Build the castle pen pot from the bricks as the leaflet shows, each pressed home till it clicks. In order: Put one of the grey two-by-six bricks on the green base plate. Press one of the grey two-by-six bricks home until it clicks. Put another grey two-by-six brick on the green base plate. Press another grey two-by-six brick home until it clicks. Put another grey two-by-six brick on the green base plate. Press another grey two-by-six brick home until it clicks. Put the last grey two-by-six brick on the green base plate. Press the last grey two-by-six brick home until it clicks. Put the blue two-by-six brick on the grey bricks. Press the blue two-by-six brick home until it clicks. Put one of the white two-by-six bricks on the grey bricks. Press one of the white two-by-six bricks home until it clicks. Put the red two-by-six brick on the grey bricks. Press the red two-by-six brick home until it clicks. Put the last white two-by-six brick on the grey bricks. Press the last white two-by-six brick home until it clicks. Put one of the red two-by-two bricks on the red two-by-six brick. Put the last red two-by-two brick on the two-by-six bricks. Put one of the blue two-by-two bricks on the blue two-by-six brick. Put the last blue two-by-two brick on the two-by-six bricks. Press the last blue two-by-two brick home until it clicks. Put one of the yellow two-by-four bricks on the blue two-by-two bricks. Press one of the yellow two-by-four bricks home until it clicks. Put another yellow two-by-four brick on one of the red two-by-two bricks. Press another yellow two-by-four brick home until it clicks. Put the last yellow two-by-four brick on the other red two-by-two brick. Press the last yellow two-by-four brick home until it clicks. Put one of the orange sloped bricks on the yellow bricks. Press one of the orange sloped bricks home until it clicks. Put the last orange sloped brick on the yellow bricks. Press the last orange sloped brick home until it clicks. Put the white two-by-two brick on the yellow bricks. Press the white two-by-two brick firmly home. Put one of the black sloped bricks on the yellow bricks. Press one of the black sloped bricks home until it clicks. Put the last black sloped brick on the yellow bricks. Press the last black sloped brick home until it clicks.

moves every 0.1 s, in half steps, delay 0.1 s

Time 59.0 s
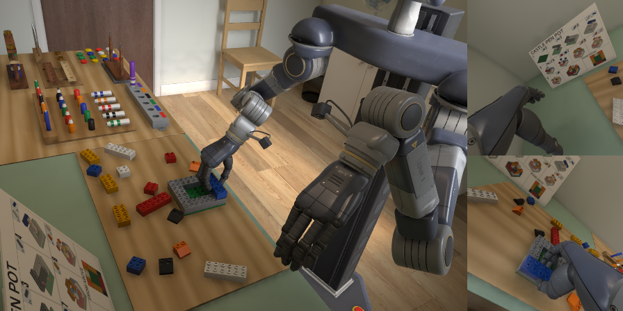C533 R505667460500600499412500452026t514526624i524567625m506567625r490543556l478542551e528643548 L540610357500600500575500566096t515512623i521394624m504394625r487393622l472396602e602623371

Rm499488495
R504504501
Rt502518495i499491498m500491497
Rt501506499i500497499m500497499
Rt500499500i500501500m500501500
Rt500498500i500502500m500502500
Rt500497500i500503500m500503500
Rt500496500i500504500m500503500
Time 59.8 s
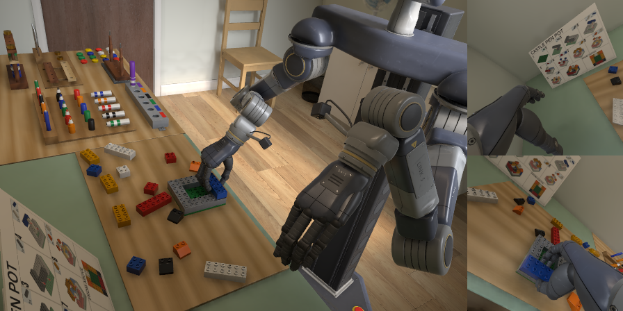C533 R505668460501600500413500452031t514524624i524570626m506570625r490543556l478542551e528643548 L540610357500600500575500566096t515512623i521394624m504394625r487393622l472396602e602623371

Rm500503500
Rr500499502l500499501
Rr500497503l501497503
Rr500498506l501498505
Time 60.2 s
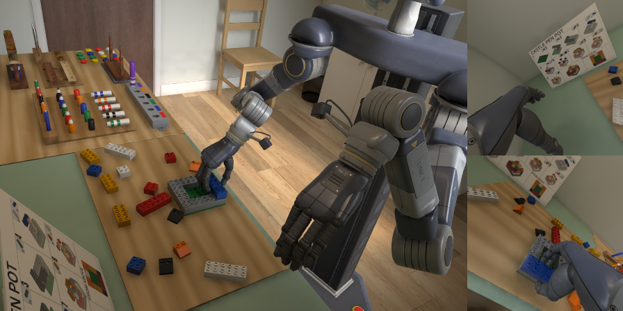C533 R505668460501600500413501452037t514521624i524573626m506573625r490541558l478540552e528643548 L540610357500600500575500566096t515512623i521394624m504394625r487393622l472396602e602623370

Rt501500500r500499504l500499503
R500496500l500500502
R502492499r500500502l500500502
R502478501
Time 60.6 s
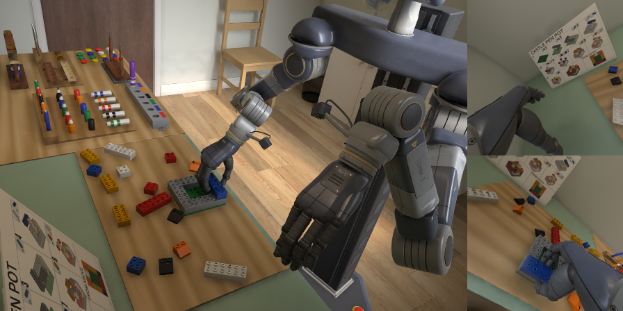C533 R505667460501600500413500452037t515520624i524573626m506573626r490540562l478539556e528643547 L540610357500600500575500566096t515512623i521394624m504394625r487393622l472396602e602623371

R505464505501500498500r500500502
R520470513506500492500r500500502l501500502
R535486519511500487500r500500502
R527500513507500490500r500500502
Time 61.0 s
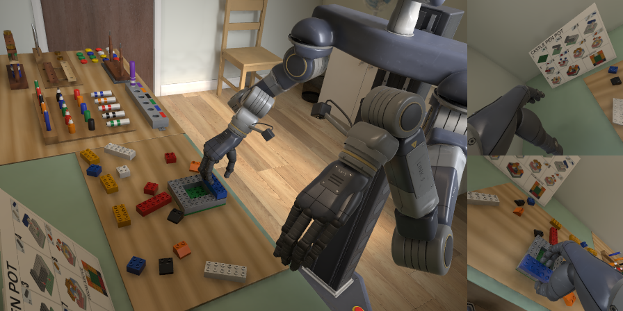C533 R509662463506600504413507452037t515520624i524573626m506573625r490540565l479539558e525644544 L540610357500600500575500566096t515512623i521394624m504394625r487393622l472396602e602623371

R510508506l500500501
R502516501
R501520502
R503522503
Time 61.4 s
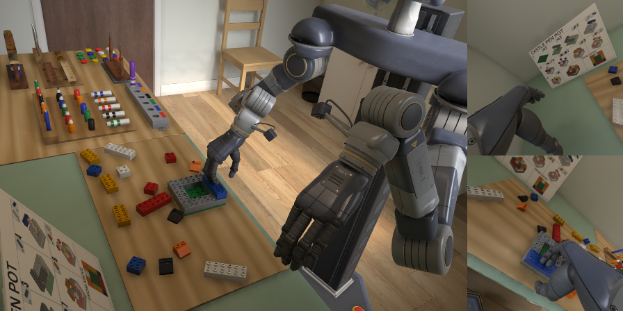C533 R510663463507600504413508452036t515520624i524571625m506572624r490540566l479539559e527644545 L541609357500600500575500566096t515512623i521394624m504394625r487393622l472396602e602623371

R505528505m500502501
R505534505i500503500m500502502
R505538505i500504501m500503503
R501536502i500505501
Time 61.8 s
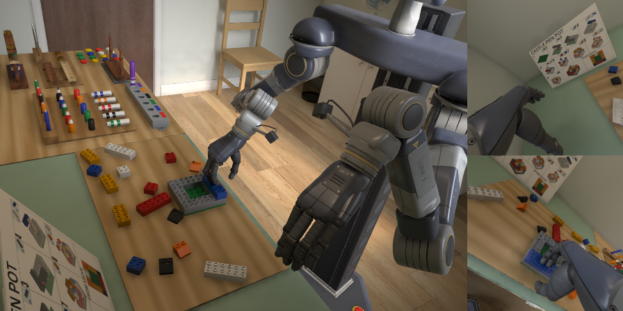C533 R510665463505600502413505452035t515521624i523570624m506571623r490540566l479539559e528644547 L541610357500600500575500566096t515512623i521394624m504394625r487393622l472396602e602623371

R496532501m501504504
R496532501i501507502m501505505
R499532502506500490500i501509502m501508505
Ri501511503m501509506
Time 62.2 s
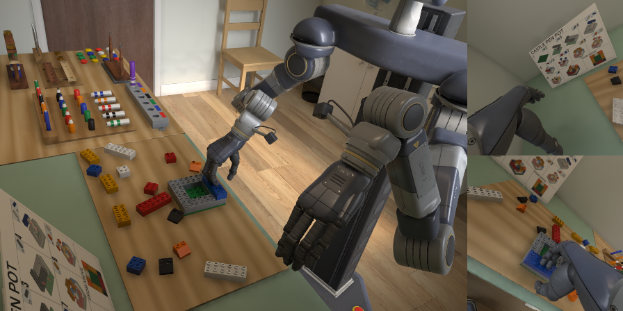C533 R509665462504600502413505452032t515521624i523567624m506568622r490540566l479539559e528644546 L541610357500600500575500566096t515512623i521394624m504394625r487393622l472396602e602623371

Ri501513502m501511506
R503528503i501514502m501512506
R508506508i501515502m502513506
R514484504506498490500t500496500i501519502m502517506
R512476476503488495500i501515500m501514503
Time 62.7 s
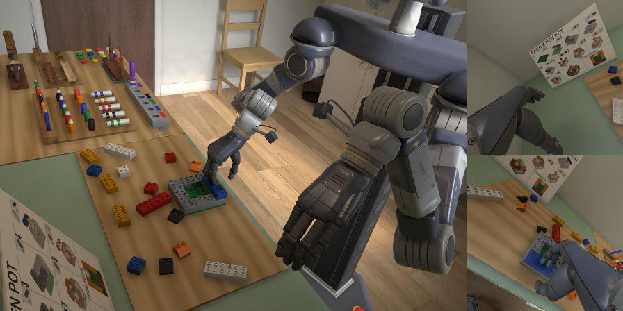C533 R511664463506600504413508451040t515521624i524576626m507575627r490540566l479539559e527645544 L541610357500600500575500566096t515512623i521394624m504394625r487393622l472396602e602623371

R508476442499476498500m500509501e450498439
R508486412498466501500i500495499m499498498e440490428
R508494396497460503500i499490500m499492497e441486423
R506500390497458503500i499491500m499492497e447482424
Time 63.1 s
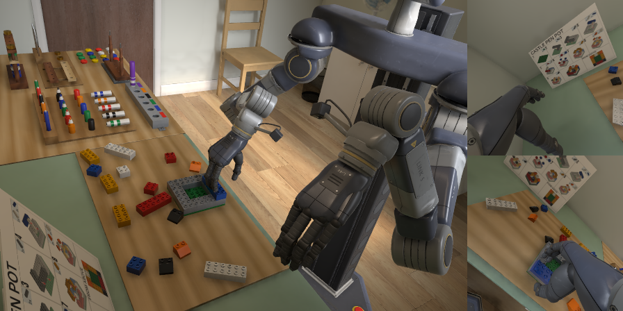C533 R512660448506600505425508435052t515517624i524584626m507584628r490540566l479539559e514643529 L540609357500600500575500566096t515512623i521394624m504394625r487393622l472396602e602623370

R506502390497456503500e453478428
R506506390494456502500m500498499e460476432
R506508390494456502500e466474433
R504510391494456502500e472472431
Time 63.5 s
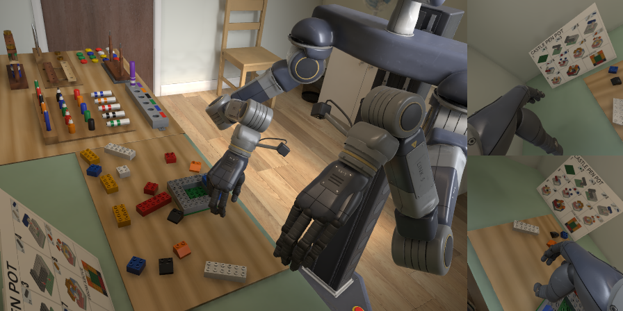C533 R513661424503600505450506414046t515517624i524577626m506577625r490540566l479539559e505638512 L540610357500600500575500566096t515512623i521394624m504394625r487393622l472396602e602623370

R505512393492458502500e478472431
R504514397492460502500
R503518408494462502500
R503520429494470502500
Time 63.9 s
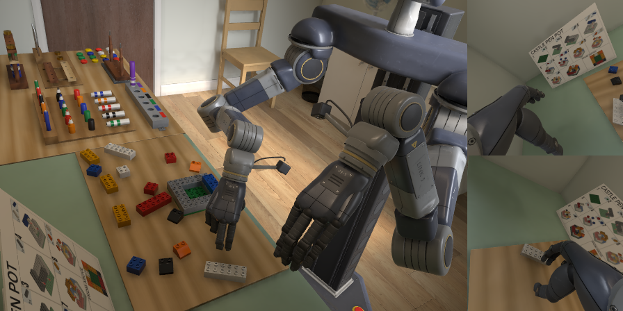C533 R514664400501600503480503402045t515517624i524577626m506577625r490540566l479539559e501631497 L540610357500600500575500566096t515512623i521394624m504394625r487393622l472396602e602623370

R500520450494480502500
R499512475
R499504496498498501500
hold
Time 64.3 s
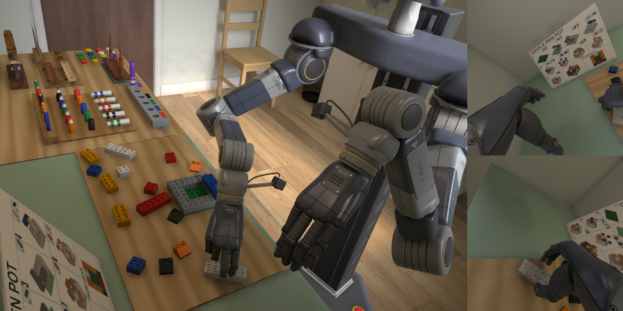C533 R515667391501600501492501400045t515517624i524577626m506577625r490540566l479539559e502631492 L540610357500600500575500566096t515512623i521394624m504394625r487393622l472396602e602623370

hold
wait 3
R501500502
hold
hold
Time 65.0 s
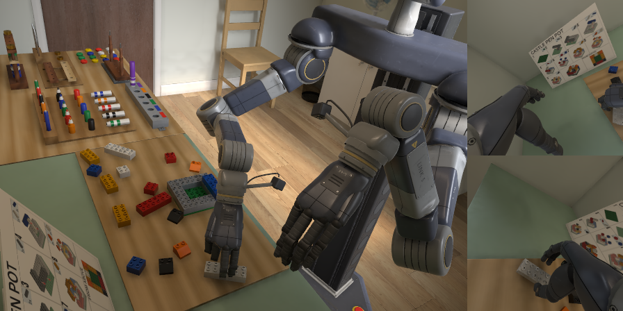C533 R514667391501600500492500400045t515517624i524577626m506577625r490540566l479539559e502631492 L540610357500600500575500566096t515512623i521394624m504394625r487393622l472396602e602623370

R500510500
R498520499
R500526500
R501526502t500503500i500495500m500496500
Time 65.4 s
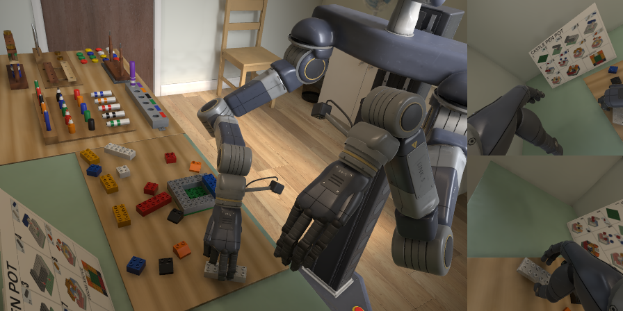C533 R514671391501600500492501400045t515517624i524577626m506577625r490540566l479539559e503632493 L540610357500600500575500566096t515512623i521394624m504394625r487393622l472396602e602623370

R501520502t500504500
R501512502t500508500i500491500m500492500
Rt500510500i500494500m500490500
R501502502i500494500m500495500
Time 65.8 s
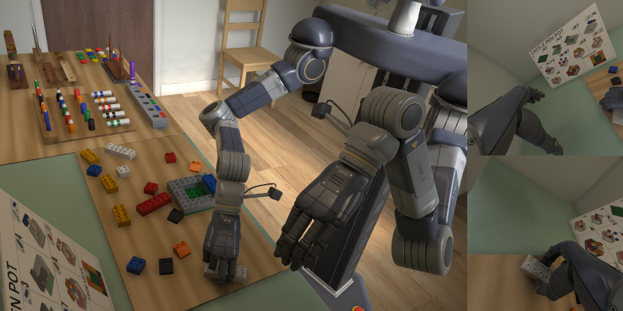C533 R514674391501600500492500400030t515524624i524569626m506569625r490540566l479539559e504634493 L540610357500600500575500566096t515512623i521394624m504394625r487393622l472396602e602623370

Rt500498500i500498500m499500500
R500496506t501511497i499493498m500495498r500500499l500500499e494492502
R493480527501492502500t502524492i498487496m500488495r500500497l500500497
R483462551498484501500t503533487i498483494m500484493l501500497
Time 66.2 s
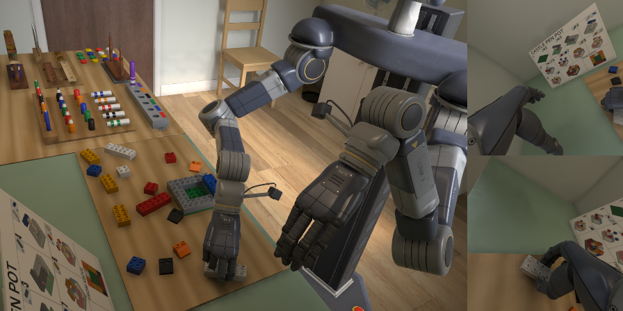C533 R513673393500600501495501400027t515525624i523567625m507567625r490540565l479539558e503633495 L540610357500600500575500566096t515512623i521394624m504394625r487393622l472396602e602623371

R474456576500478500500m499485494r500500497
R467458595500472500500t504533488i498482494m499484494r500500497l501501497
R464464602500468500500t504532488e490490584
R464468602502468499500t503530489i498483495m499485494r500500497l500500498e496486580
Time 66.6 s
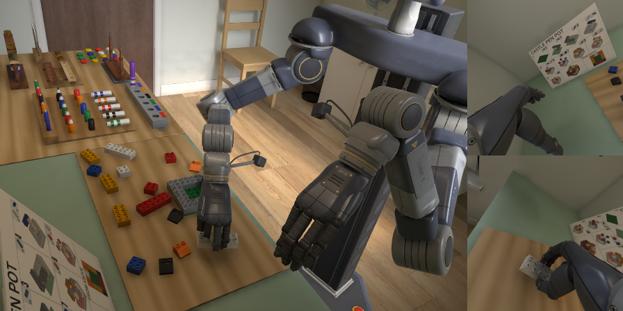C533 R506664412500600500514500401026t515526624i524566625m507567625r491540561l479540555e500631513 L540610357500600500575500566096t515512623i521394624m504394625r487393622l472396602e602623371

R464472602502468499500t503527491i498485496m499487495r499500497l500500498e503488576
R465474603501468498500t503524492i498487496m499488496e508490571
R466480601501468498500t503522493i498488496m499489496r500501498l500501498e512492563
R468488592500470500500t502520494i499489496m499490496e513492552
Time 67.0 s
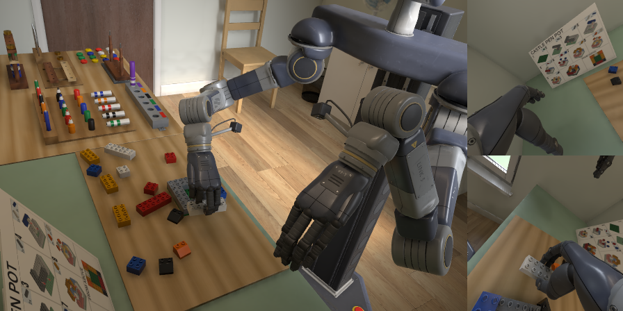C533 R498659434500600500538500407026t515526624i524567625m507567625r490540558l479540552e502630529 L540610357500600500575500566096t515512623i521394624m504394625r487393622l472396602e602623370

R476504571500476500500t502519495i499489497m499491497r500501499l500501499e513496538
R485514548502484499500r499501499l500501499
R493510525t502522493i498488497m499490496
Rt503523493m499489496r500501499
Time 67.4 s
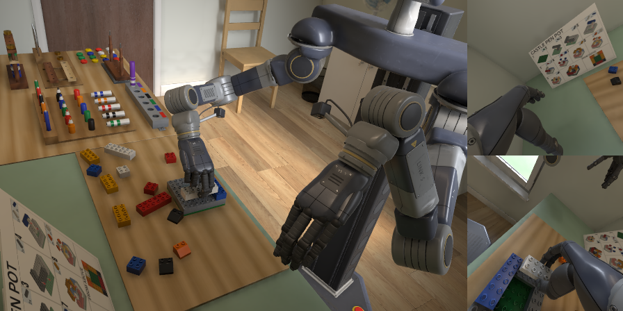C533 R494660445500600500549500413026t515525624i524566625m506567625r490542557l478541551e505630535 L540610357500600500575500566096t515512623i521394624m504394625r487393622l472396602e602623371

Rt503524493r500502499l500501500
R502500499t503525492i499487496
Rm500489496
Rt502525492
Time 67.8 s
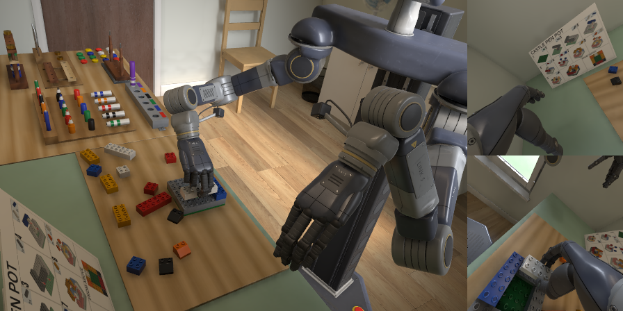C533 R494661445500600500549500413026t515526624i524566625m506567625r490543556l478542551e505630535 L540610357500600500575500566096t515512623i521394624m504394625r487393622l472396602e602623371

Ri498487496
hold
hold
R499502498500502500500t502524492
R499508496500504500500
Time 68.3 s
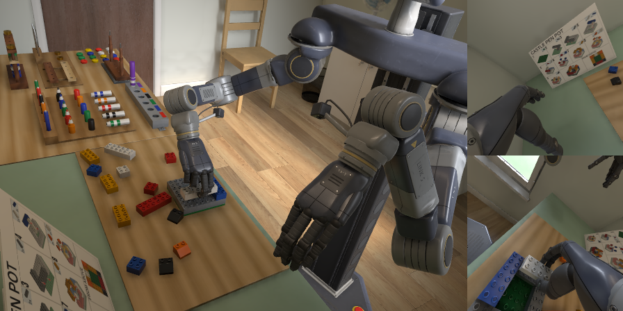C533 R494661445500600500548500412026t515526624i524566625m506567625r490543556l478542551e505630535 L540610357500600500575500566096t515512623i521394624m504394625r487393622l472396602e602623371

R499518498
R500526500
R503524503
R505518505499500502500
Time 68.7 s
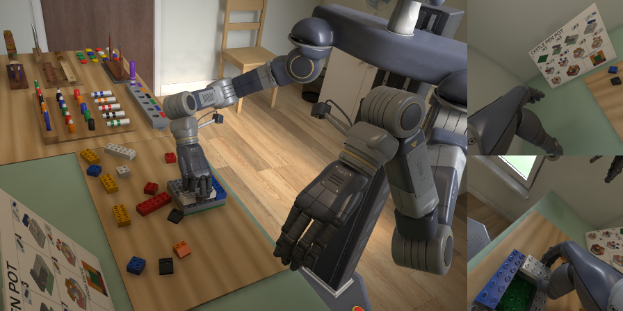C533 R494666445501600500547500412026t515526624i524566625m507567625r490543556l478542551e507632535 L540610357500600500575500566096t515512623i521394624m504394625r487393622l472396602e602623371

R504510501
R506504498
R501500498
R499500498
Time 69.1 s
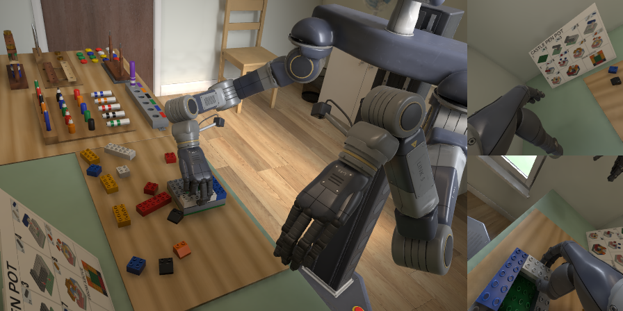C533 R494667445500600500547500412026t515525624i524566625m506567625r490543556l478542551e508633535 L540610357500600500575500566096t515512623i521394624m504394625r487393622l472396602e602623371

R498500501
R499500502
R499502504
R503504503
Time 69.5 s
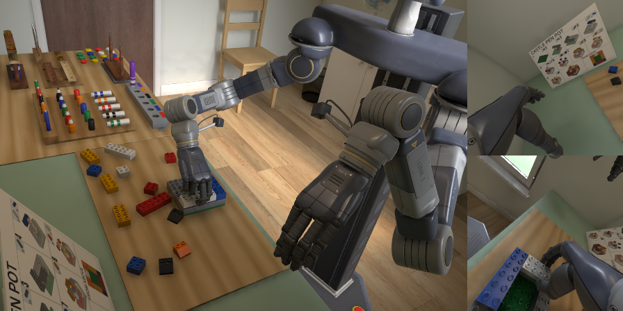C533 R494667445500600500547500412026t515526624i524567625m506567625r490543556l478542551e508633535 L540610357500600500575500566096t515512623i521394624m504394625r487393622l472396602e602623371

hold
R503504503
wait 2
Rt501512497i499493498m500494498
Rt501500500i500499500m500499500
Rt500499500i500501500m500501500
Rt500498500i500503500m500503500
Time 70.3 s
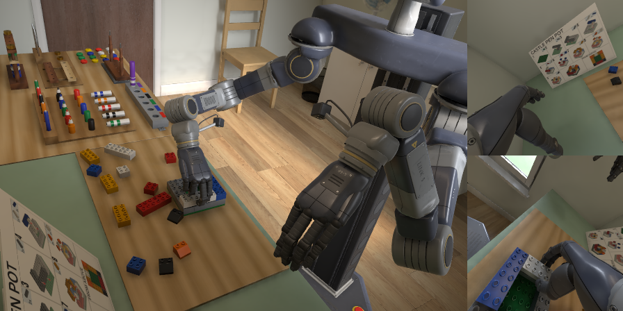C533 R494667445499600499547500412029t515524624i524568626m507568625r490543556l478542551e508633535 L540610357500600500575500566096t515512623i521394624m504394625r487393622l472396602e602623371

Rt500497500i500504500m500504500
Rt500497500
Ri500503500m500502500r500499501l500500501
Rm500502500r500498503l501498503
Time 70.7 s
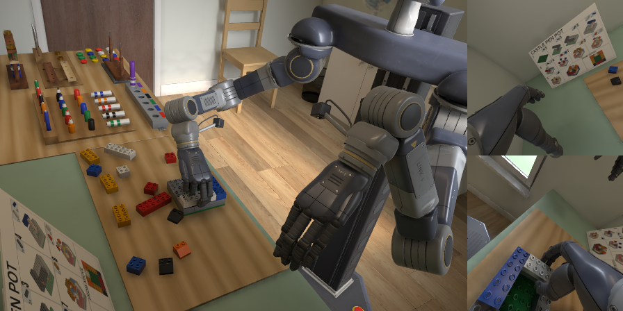C533 R494668445500600500547500412036t515521624i524572626m507572625r490543556l478542551e508634536 L540610357500600500575500566096t515512623i521394624m504394625r487393622l472396602e602623371

Rr500496504l501497504
Rr500498506l500499504
R502496499l500500502
Rr500500503l500500502
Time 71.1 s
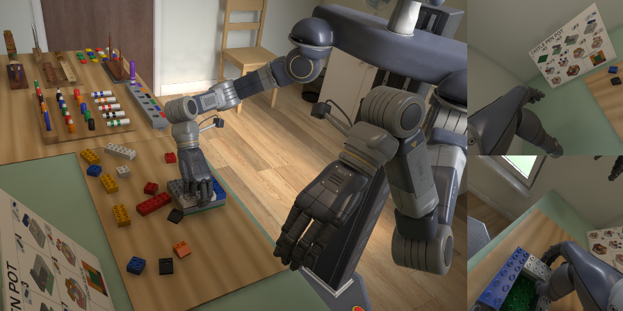C533 R494668445500600500547500412037t515521624i524573626m507573625r490540562l478540556e508633536 L540610357500600500575500566096t515512623i521394624m504394625r487393622l472396602e602623371

R502484501r500500502
R502466501r500500502l500500502
R494464510505500503500r500500502l501500502
R483480528514500506500r500500502e476466505
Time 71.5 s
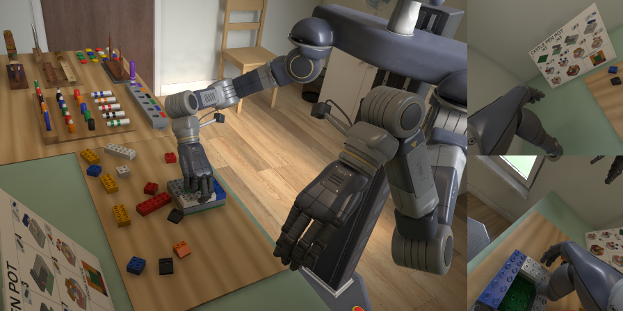C533 R493662446499600501547502412037t515521624i524573626m507573625r490540565l478540558e506631536 L540610357500600500575500566096t515512623i521394624m504394625r487393622l472396602e602623371

R483494530516500506500
R492504517l500499501
R499510504
R502516501
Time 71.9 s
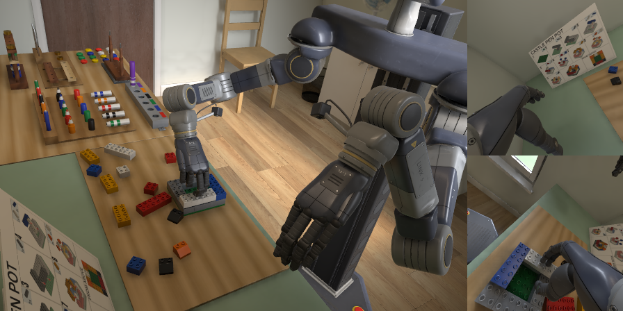C533 R491663450496600508547509412037t515521624i524572625m507573625r490540566l478539559e504628537 L540610357500600500575500566096t515512623i521394624m504394625r487393622l472396602e602623371

R502522501
R501528504
R498532507i500504501m500503502
R496538507i501505501m500504503
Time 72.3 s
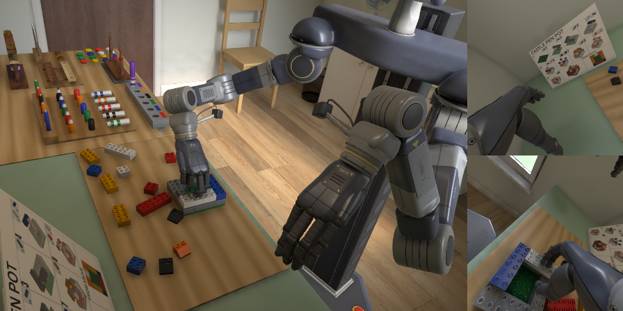C533 R491664450496600506547507412034t515521624i523569624m506570623r490540566l478539559e505629537 L541609357500600500575500566096t515512623i521394624m504394625r487393622l472396602e602623371

R497540505i501506501
R500536500i501508501m500506504
R502534499i501509502m500508505
Ri501512503m500510506
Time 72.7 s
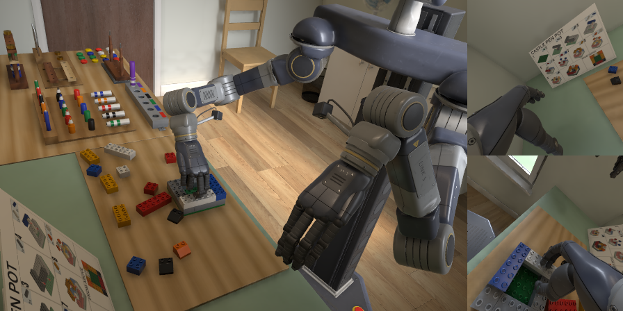C533 R491665449497600504547505412031t515521624i523566623m506567622r490540566l478539559e506630537 L541610357500600500575500566096t515512623i521394624m504394625r487393622l472396602e602623371

R501534502i501514503m500511506
Ri502515503m500513506
Ri502517503m500514507
R498520507i502518503m500516507
R494494514i502519503m500517507
R487482506i502517501m500515505
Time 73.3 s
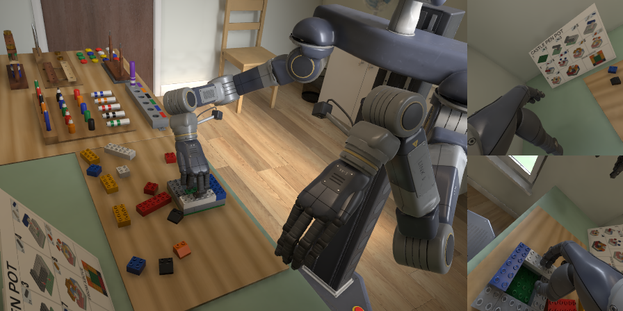C533 R491664451496600506547507412036t515521624i524572626m506572626r490540566l478539559e505629537 L541610357500600500575500566096t515512623i521394624m504394625r487393622l472396602e602623371

R484488486i501511500
R488496480i500502499m500503500e479482479
R495502489i499491499m500499499
R499510498i499488499m500497498
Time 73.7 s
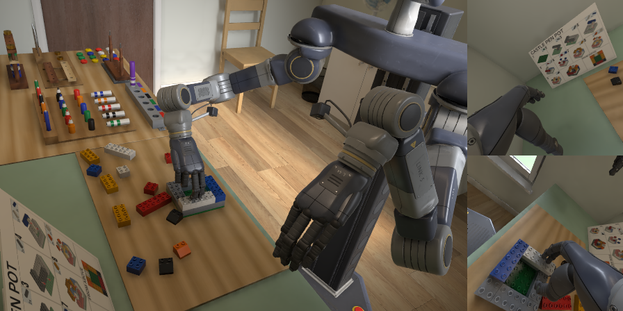C533 R488662448496600508547509412048t515520624i525584626m506582629r490540566l478539559e502626534 L540610357500600500575500566096t515512623i521394624m504394625r487393622l472396602e602623370

R501518502m500495498
R501522502m500496498
R499526502i500498500m499497499
R496532507m499498500
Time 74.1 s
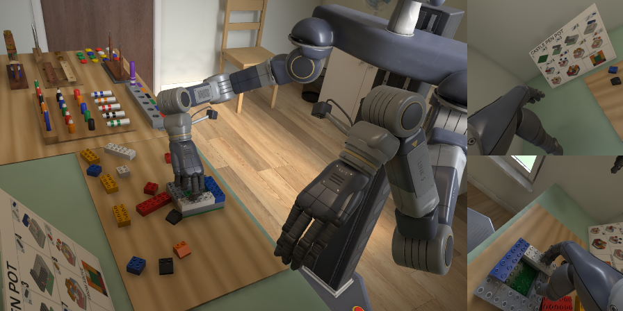C533 R488664448496600507547508412039t515520624i524573625m507575625r490540566l478539559e503628534 L541609357500600500575500566096t515512623i521394624m504394625r487393622l472396602e602623370

R494538510m499499501
R494542510i500501501
R497542505
R497540503i500503502
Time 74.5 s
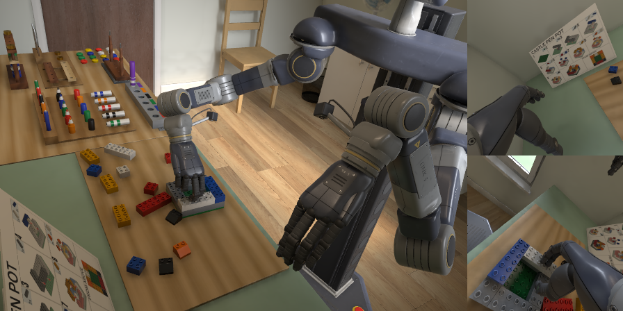C533 R488665447497600504547505412035t515521624i523570624m506572624r490540566l478539559e504629534 L541609357500600500575500566096t515512623i521394624m504394625r487393622l472396602e602623371

Ri500506503
Ri501508503m500505503
Ri501510503
Ri501511504m500506504
R491522513i501512504m500507504
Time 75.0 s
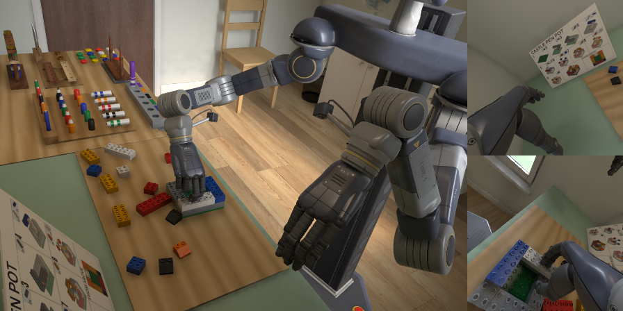C533 R489665447498600504547505412033t515521624i523568624m506570624r490540566l478539559e504629534 L541609357500600500575500566096t515512623i521394624m504394625r487393622l472396602e602623371

R487494520i501513504m500508504
R471478516507494502500t500496500i501516501m500510502e481472497
R450470500500482500500i500511499e466460474
R434478486495472497500i500499498e459458449
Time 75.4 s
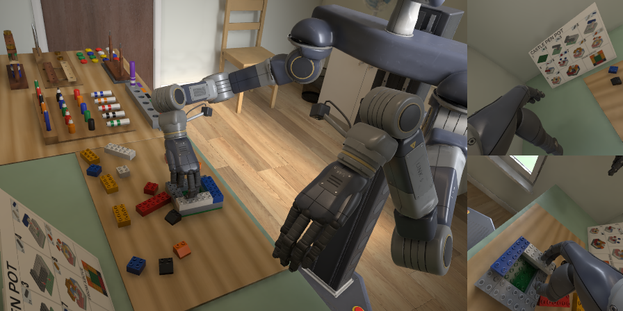C533 R481661448497600506553507415050t515518624i524584627m506581627r490540566l478539559e500624532 L540610357501600500575500566096t515512623i521394624m504394625r487393622l472396602e602623370

R421502477493466496500i499493499m500497498e458462427
R423522476493466496500m500495498
R446534484495476497500i500496500
R471534494498488499500
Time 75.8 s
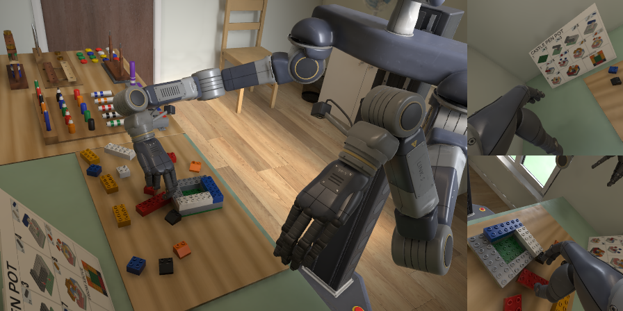C533 R466664443500600501571501430046t515517624i523578626m506577625r490540566l478539559e493618517 L540610357500600500575500566096t515512623i521394624m504394625r487393622l472396602e602623370

R489518499
R501504502500498500500
R502500501
hold
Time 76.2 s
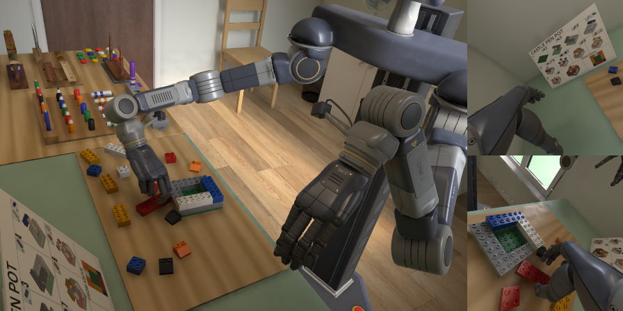C533 R464667443501600501573500431045t515517624i524577626m506577625r490540566l478539559e493618515 L540609357500600500575500566096t515512623i521394624m504394625r487393622l472396602e602623370

hold
R501510502501500502500
R501520502499500502500
R501526502
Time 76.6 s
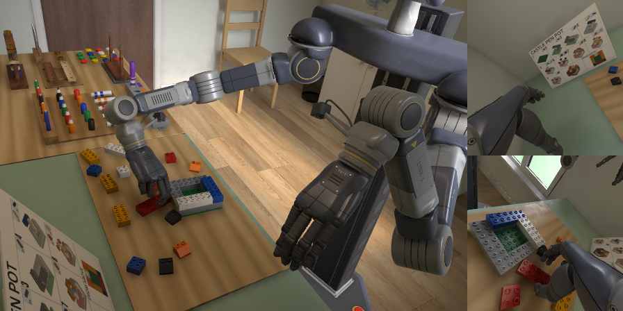C533 R464669443500600500573500431045t515517624i524577626m506577625r490540566l478539559e493619515 L540610357500600500575500566096t515512623i521394624m504394625r487393622l472396602e602623370

R501526502t500503501i500495500m500496500
R502520501i500494500m500495500
R502512499t500507500i500491500m500491500
R502506499t500511500m500495500
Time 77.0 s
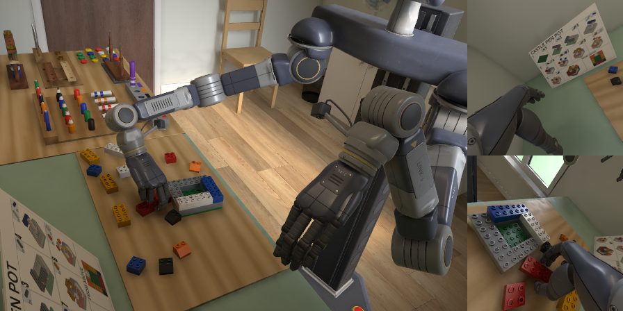C533 R464674443500600500573500431036t515520625i524570626m506571625r490540566l478539559e494621514 L540610357500600500575500566096t515512623i521394624m504394625r487393622l472396602e602623370

Rt500505500i500494500m500495500
Rt500500499i500498500m500499500
R502492501t501512497i499492498m500494498r500501499l501501499
R502460501t502525492i498487496m499489495r500500497l501500497
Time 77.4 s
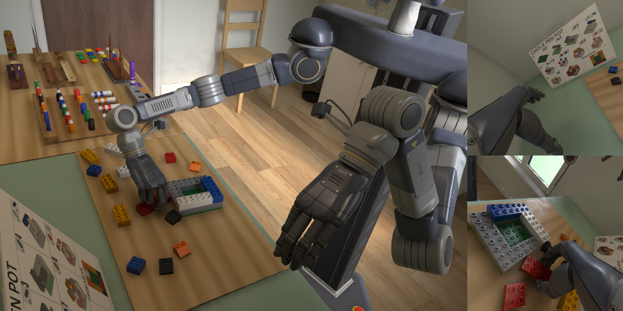C533 R464674443500600500573500431028t515524624i524567626m506568625r490540566l479539559e494621514 L540610357500600500575500566096t515512623i521394624m504394625r487393622l472396602e602623370

R502428501500504500500t503531489i498484494m499486494l501500497e487470512
R507436504500522500500r500500497l501500497
R513462509500542500500i498484495m500486495r500500497l501501498
R518478514500562500500t504529490r500500497l500500498
